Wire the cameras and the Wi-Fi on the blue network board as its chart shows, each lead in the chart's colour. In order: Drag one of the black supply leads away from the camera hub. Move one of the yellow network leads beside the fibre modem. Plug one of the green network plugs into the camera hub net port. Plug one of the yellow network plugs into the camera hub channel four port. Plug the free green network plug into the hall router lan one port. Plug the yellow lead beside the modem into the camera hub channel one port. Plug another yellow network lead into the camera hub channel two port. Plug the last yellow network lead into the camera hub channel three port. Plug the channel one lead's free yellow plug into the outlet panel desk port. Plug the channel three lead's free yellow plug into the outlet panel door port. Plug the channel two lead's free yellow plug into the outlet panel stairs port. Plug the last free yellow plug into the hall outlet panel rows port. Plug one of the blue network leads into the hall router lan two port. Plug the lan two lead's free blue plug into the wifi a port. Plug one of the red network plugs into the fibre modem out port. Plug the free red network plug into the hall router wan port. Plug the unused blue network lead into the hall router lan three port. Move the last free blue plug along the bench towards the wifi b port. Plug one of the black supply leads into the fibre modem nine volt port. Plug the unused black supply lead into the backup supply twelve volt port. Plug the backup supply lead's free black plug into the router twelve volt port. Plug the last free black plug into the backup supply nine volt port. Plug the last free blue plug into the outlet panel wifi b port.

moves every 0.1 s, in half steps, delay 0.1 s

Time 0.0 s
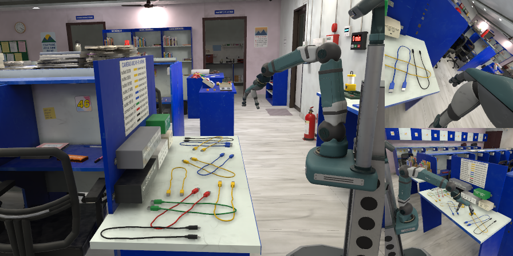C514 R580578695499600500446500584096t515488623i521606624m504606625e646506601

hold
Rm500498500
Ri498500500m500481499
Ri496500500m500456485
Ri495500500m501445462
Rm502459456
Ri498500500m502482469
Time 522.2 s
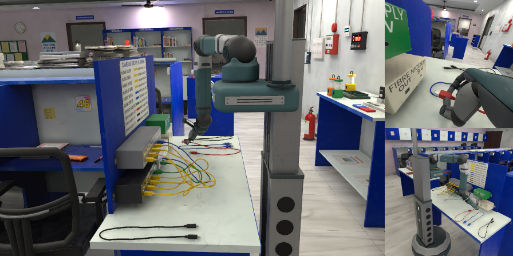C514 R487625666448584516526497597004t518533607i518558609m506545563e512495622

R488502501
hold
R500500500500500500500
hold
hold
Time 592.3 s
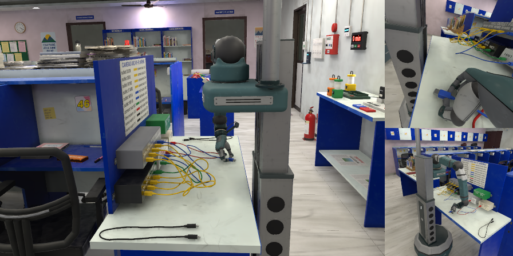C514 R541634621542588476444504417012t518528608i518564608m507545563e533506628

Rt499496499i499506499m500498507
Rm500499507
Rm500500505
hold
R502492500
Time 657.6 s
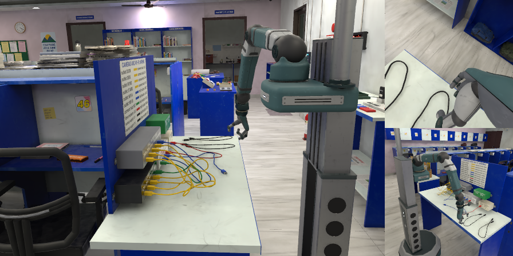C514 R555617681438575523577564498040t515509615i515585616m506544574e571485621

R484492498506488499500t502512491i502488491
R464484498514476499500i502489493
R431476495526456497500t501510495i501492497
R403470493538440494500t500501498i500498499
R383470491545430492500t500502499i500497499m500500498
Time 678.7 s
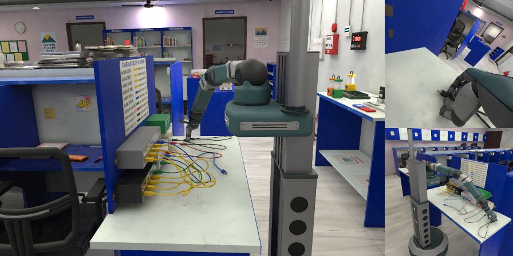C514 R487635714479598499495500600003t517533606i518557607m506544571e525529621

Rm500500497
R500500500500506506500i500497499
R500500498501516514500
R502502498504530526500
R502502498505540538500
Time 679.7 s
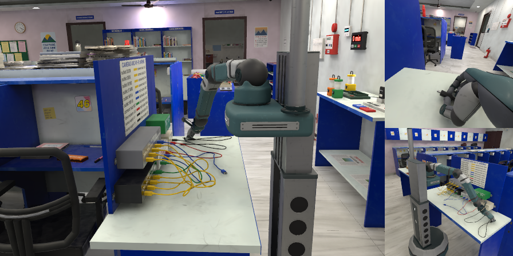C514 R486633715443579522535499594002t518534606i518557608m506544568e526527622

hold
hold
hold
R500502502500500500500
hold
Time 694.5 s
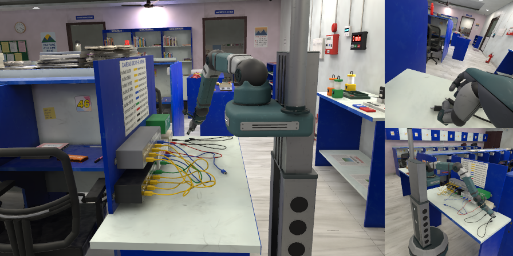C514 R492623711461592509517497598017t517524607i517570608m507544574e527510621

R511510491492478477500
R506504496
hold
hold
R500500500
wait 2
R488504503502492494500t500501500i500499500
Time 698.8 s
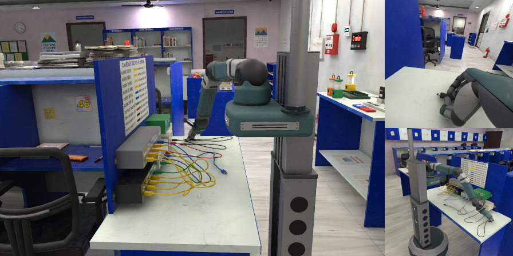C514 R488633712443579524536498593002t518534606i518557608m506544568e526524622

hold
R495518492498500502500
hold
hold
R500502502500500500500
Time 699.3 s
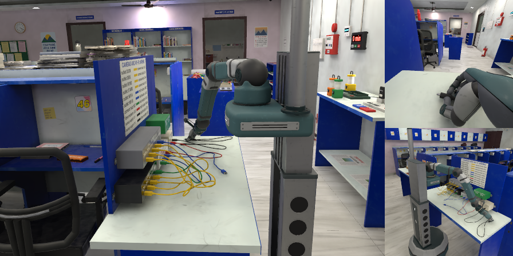C514 R488633712442578525537498593002t518534606i518557608m506544568e526524622

hold
hold
hold
hold
hold
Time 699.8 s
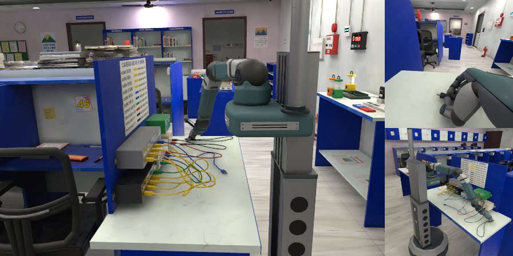C514 R489633713443578525537498593002t518534606i518557608m506544568e526524622

hold
R500500500
hold
hold
hold
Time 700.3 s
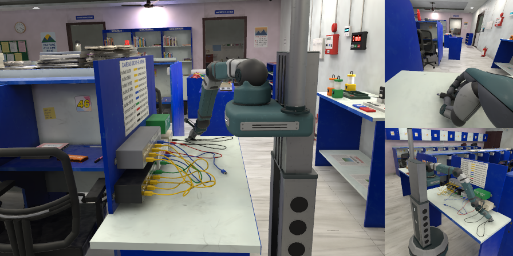C514 R489633713443578525537498593002t518534606i518557608m506544568e527524622

hold
Ri500499500
Rt500499500i500501500
Rt500497500i500503500
Rt500496501i500503500
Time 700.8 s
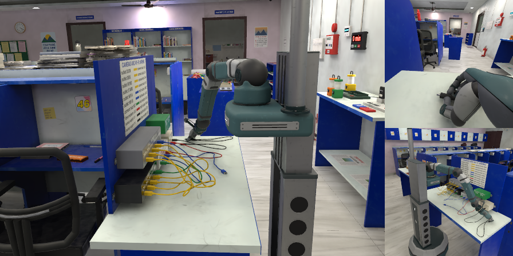C514 R489633713443578525537498593002t518533606i518558608m506544568e526524622

Rt500498500
hold
Rt500501500
Rt500501500
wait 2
Rt500505500i501494500m500500506
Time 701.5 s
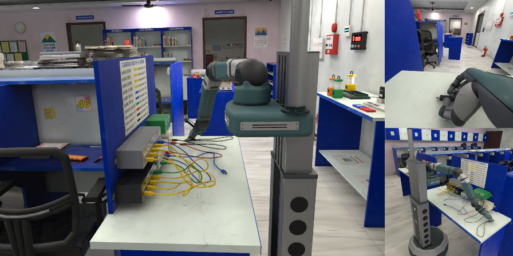C514 R489633713442578525537498593006t518531606i518560608m506544568e526524622

hold
Ri501494499
Rt500500499i500498498
Rt500504497i500495496m500500499
Rt501508495i501492495m500500497
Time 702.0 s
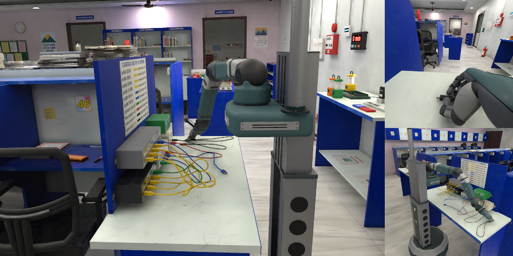C514 R489632713443578525537498593002t517533607i519556608m506543574e527523622

R496502496t501510495i501491495
R491502491496500502500i502490495m500500497
R489492487494502504500t501510494m500500497
R489476489m500500497
R490464495496502502500t501509495i501492496m500500497
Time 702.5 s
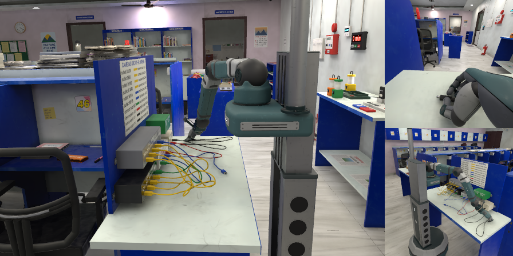C514 R487631711441577523538501593002t518533607i519556609m506544569e526520622

R494466496t501506497i501494497m500500497
R496478498t501505497i501495497m500500497
R498490498500500500500m500500497
Rm500501498
Rt500505497m500501498
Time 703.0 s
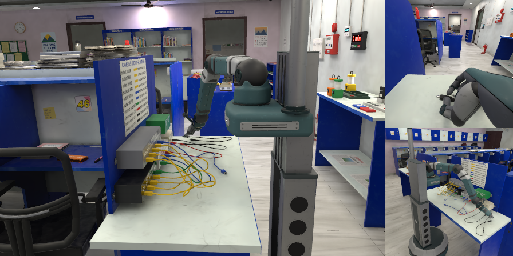C514 R486626710441577522538502593002t518533607i518556609m507544564e525515621

hold
R500502500
R500508500
R500516500
R500524500
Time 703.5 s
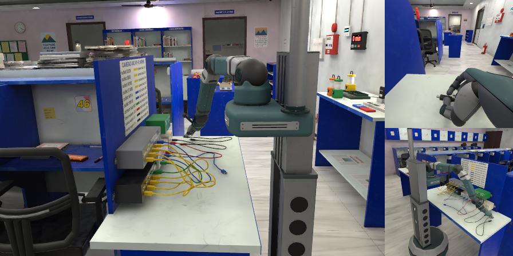C514 R486627710441578522538502593002t518533607i518556609m507545563e525517621

R500526500
R500522500
R500514500
hold
hold
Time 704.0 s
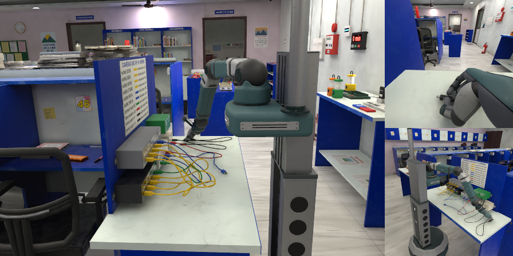C514 R486632710441577522538502593002t518533607i518556609m507545563e525521621

hold
hold
Rt500503498i501497498
Rt500501500i500499500
Rt500498500i500502500
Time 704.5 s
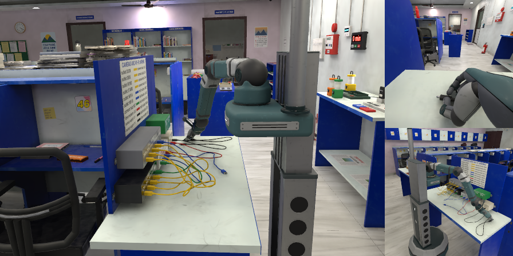C514 R486632710441577522538502593002t518534607i519557609m507545563e525521621

R500502500t500495501i499504500
Rt500494501i499509500m500499502
R500500500t500498499i499507499m500499506
Rt500500499i500504499m500499509
Rm500500508
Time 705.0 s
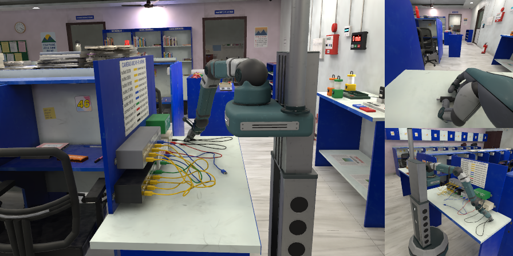C514 R486632710441577522538502593010t518529607i518565608m507543568e525522622

R500502500m500501507
R500508500i500499500m500501506
R500512500m499501505
R498516498
R498518496m500501502
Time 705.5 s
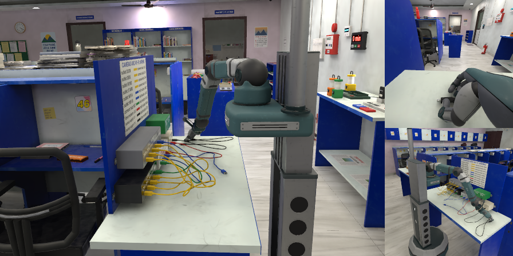C514 R487632711441577523538501593010t518529607i518564608m505544577e525522622

R496518496
Rm501500501
Rm501500500
hold
Rm501500500
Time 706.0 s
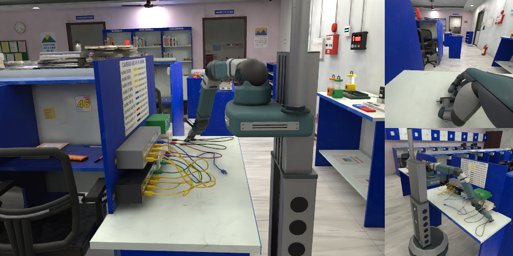C514 R487632711442578524537500593009t518529607i518564608m506543576e526523622

Rm501500499
hold
Rm501501499
hold
hold
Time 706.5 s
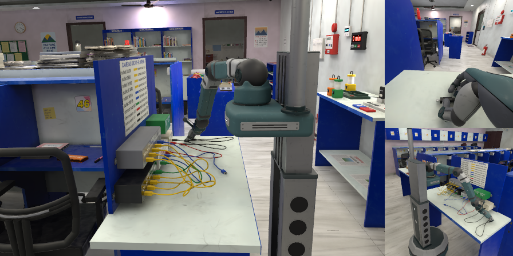C514 R487632711442578523537500593009t518529607i518564608m506544575e526523622

hold
R493502492t499494500i499506500
R495486490m501500500
R499472484
R504462474
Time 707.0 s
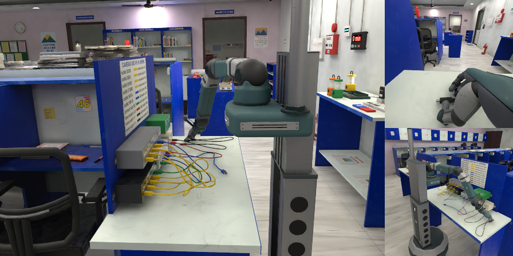C514 R487631710441578523538501593017t517524606i517569608m507544575e526521622

R508466467m499500500
R508476469
R502490480
R499496492
hold
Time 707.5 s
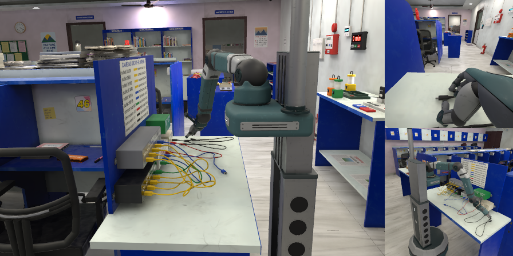C514 R489624704441577523538502592018t517524607i517570608m506544575e526510621

hold
hold
R500490502499494490500
R502480506498484478500
R507470516497470460500
R512472523496456446500
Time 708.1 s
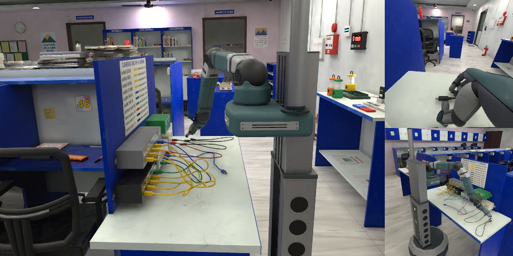C514 R489622704448583518531499595018t517524607i517570608m506544575e526506620

R512490527494448442500
R512514525494446444500
R509526517495456456500
R505522512496468472500
R502512504497484486500
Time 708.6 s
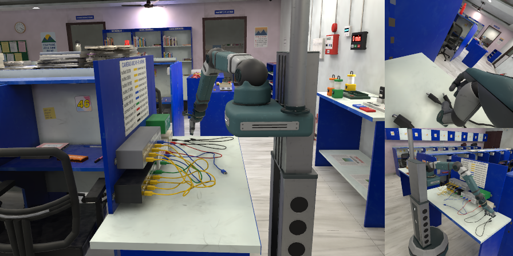C514 R494624709486599499488499599018t517524607i517570608m506544575e527511621

hold
R500500500
hold
hold
R490506499502498500500t500501499i500498499
R480512497502496500500t500505499i501495499m500500498
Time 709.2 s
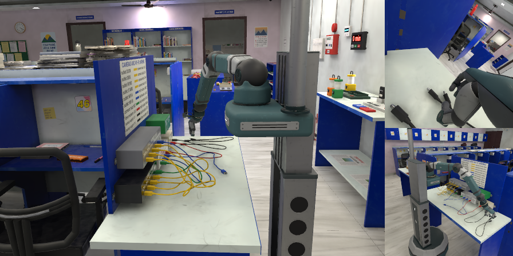C514 R493625710490599498483500599018t517524606i517569608m506544575e526513622

R474520498500496500500t500502500i500498500m500500499
R476526500500496500500t501505499i501496499m500500498
R484532499t500499500i500499500m500500501
R494536498t500503499i501495498m500500499
R498530500t500499500i500499500m500500501
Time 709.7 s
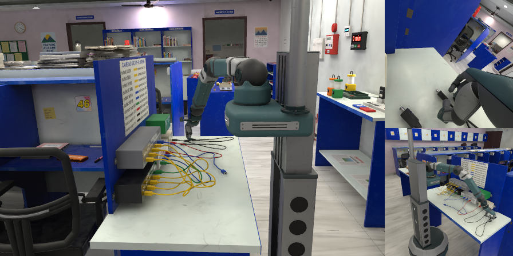C514 R489632709490599498481500598012t517527606i518565607m506544573e524521621

R500520500t500500501i499502501m500500501
R500510500
R500504500
hold
hold
Rt501505500i501495500
